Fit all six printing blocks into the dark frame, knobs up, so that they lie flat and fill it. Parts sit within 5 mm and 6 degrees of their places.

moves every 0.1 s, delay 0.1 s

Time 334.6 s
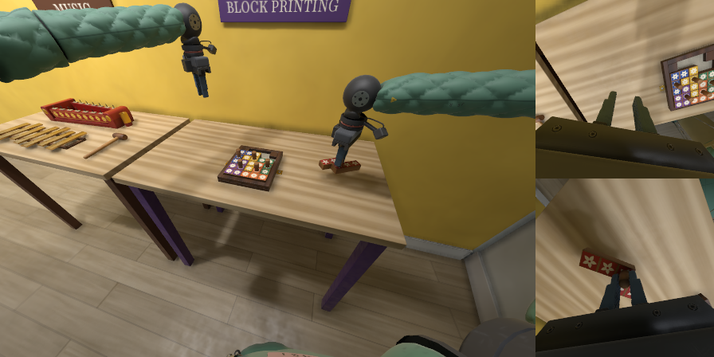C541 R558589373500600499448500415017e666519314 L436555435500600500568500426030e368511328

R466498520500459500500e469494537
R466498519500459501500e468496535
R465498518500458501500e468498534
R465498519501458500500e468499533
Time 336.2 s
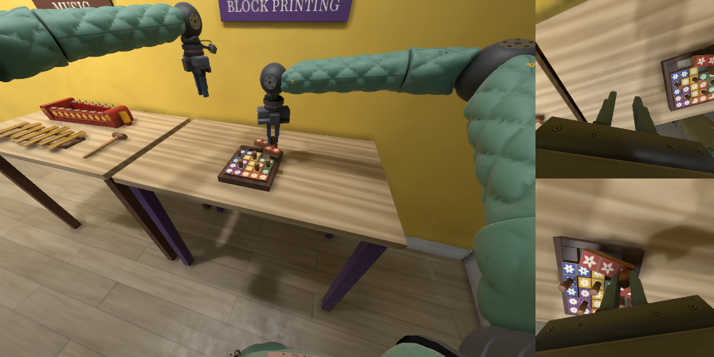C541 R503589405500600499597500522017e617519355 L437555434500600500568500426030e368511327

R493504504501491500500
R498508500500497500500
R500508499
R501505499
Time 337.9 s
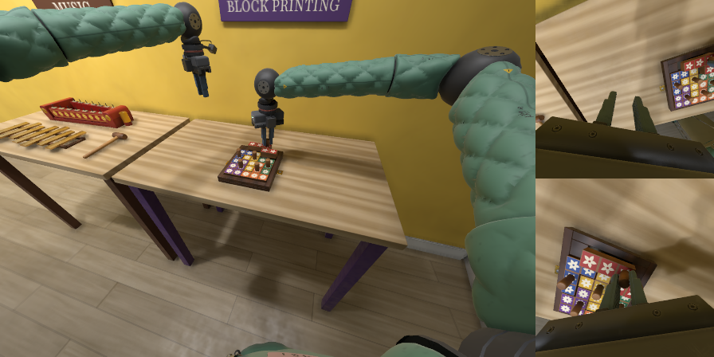C541 R500593407500600500594500534017e616522356 L437555434500600500568500426030e368511327

R500503499
R498503498
R497504498
R498504498
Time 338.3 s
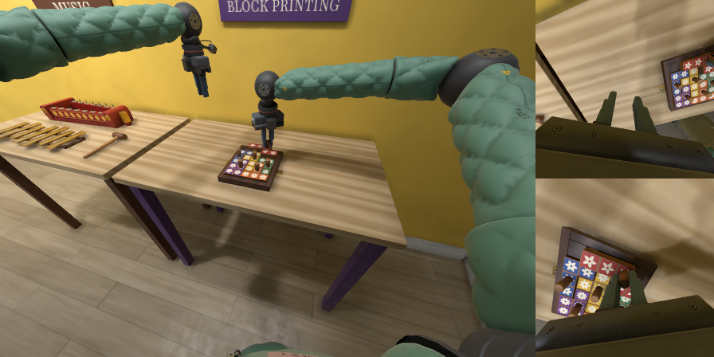C541 R500595406500600499594501534017e615523357 L437555434500600500568500426030e368511327

R500504499
R501504499
R501504499
R500504499
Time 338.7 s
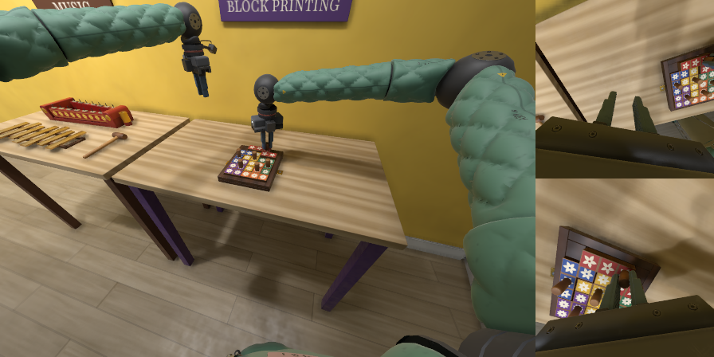C541 R500597406500600499594500534017e615525357 L437555434500600500568500426030e368511327

R500504499
hold
hold
hold
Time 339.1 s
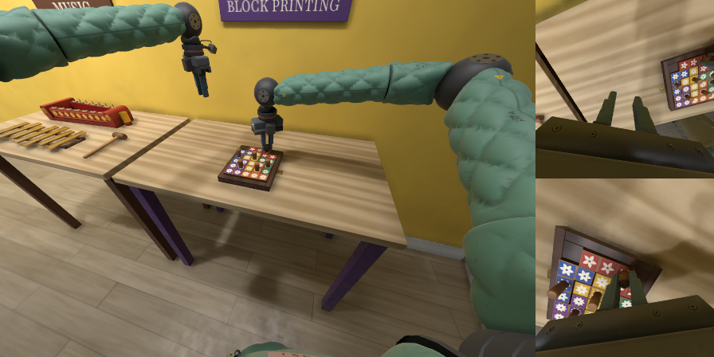C541 R500599406500600500594500534017e615525357 L437555434500600500568500426030e368511327

R500499499500500500513
hold
hold
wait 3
R500495499
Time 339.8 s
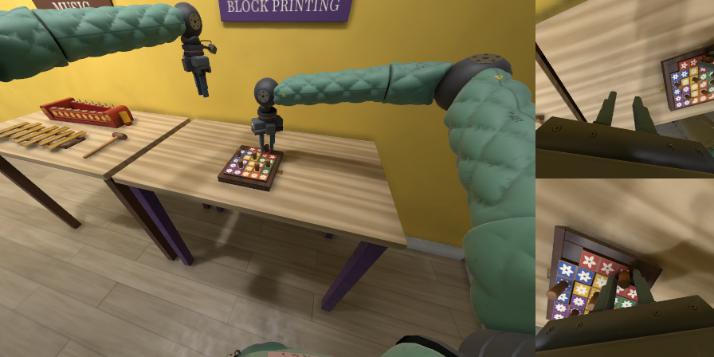C541 R500599406500600500594500534030e615525357 L437555434500600500568500426030e368511327

R500489499
R501477499500500500507e496492500
R503462500e498485497
R512450501501500500514e505483493
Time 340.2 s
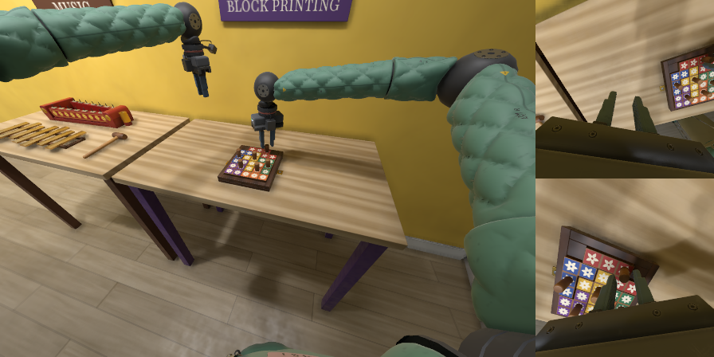C541 R500591406500600500594501534037e616521355 L437555434500600500568500426030e368511327

R525447502e514486489
R542450504500500500500e525488483
R556458506e534494479
R561471506e536501479
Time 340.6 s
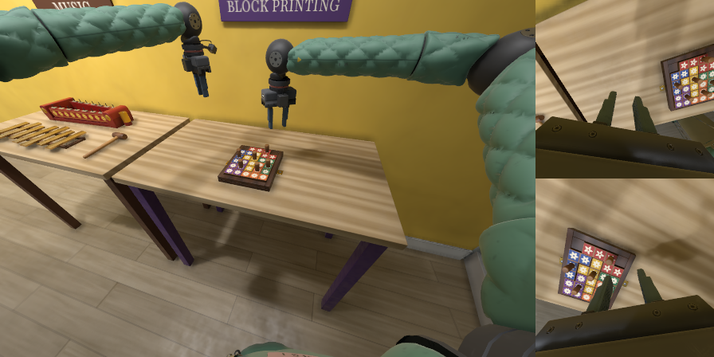C541 R516571409500600500594500534044e627514347 L437555434500600500568500426030e368511328

R556486506e532507482
R541495504e521508488
R524499502
R510499500
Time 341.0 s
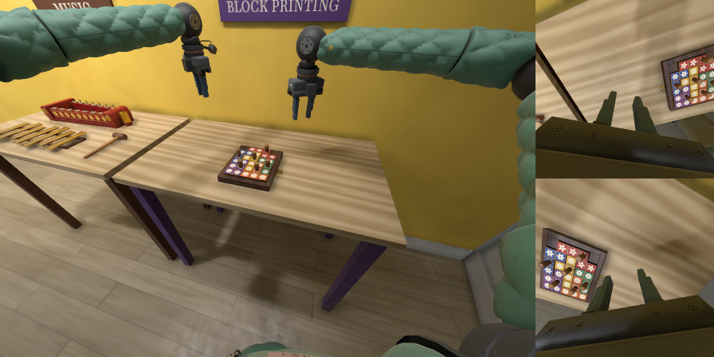C541 R533567411499600500594501534044e639515340 L437555434500600500568500426030e368511328

hold
R500498499
hold
hold
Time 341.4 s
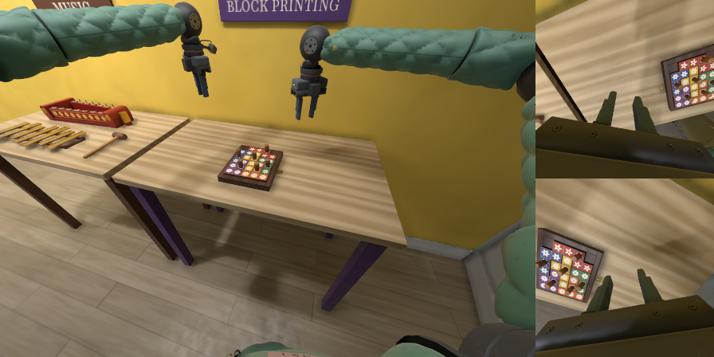C541 R534567411500600500594500534044e640516340 L437555434500600500568500426030e368511328

hold
hold
R498499499
hold
R498498499
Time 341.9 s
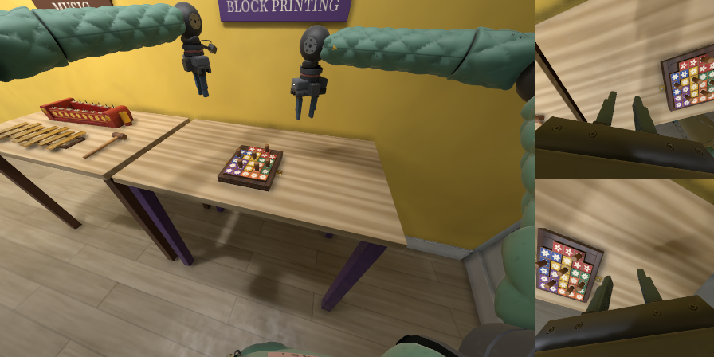C541 R534568411500600500594500534044e639516340 L437555434500600500568500426030e368511328

hold
hold
hold
hold
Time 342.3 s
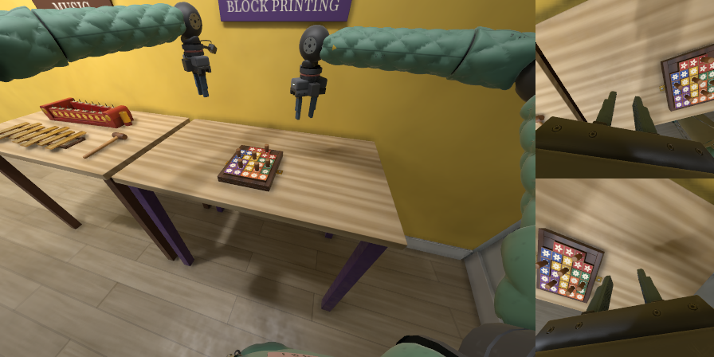C541 R534567411500600500594500534044e639516340 L437555434500600500568500426030e368511328

hold
hold
hold
hold
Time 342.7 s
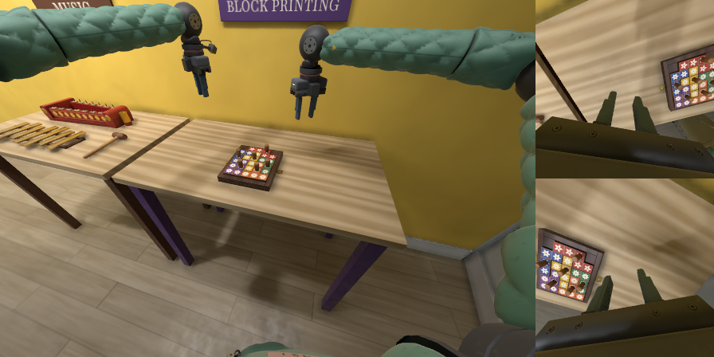C541 R534567411500600500594500534044e639516340 L437555434500600500568500426030e368511328

done
